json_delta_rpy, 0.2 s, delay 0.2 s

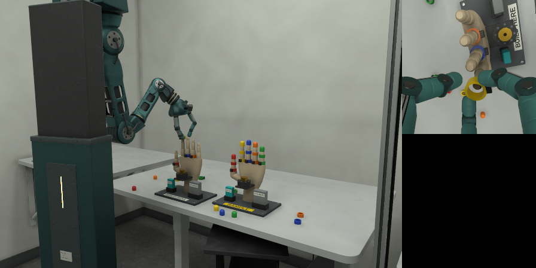R 369 -189 258, 9 -18 -98, -43 88 -20, 25, tips 0 -18 150, 18 11 152, -20 12 152. Base. Camera -947 -744 459, 93 34 -14, 34 -94 0

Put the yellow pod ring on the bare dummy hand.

{"arm": {"position": {"x": -0.3, "y": -0.2, "z": -15.1}, "grip": 0.07}}
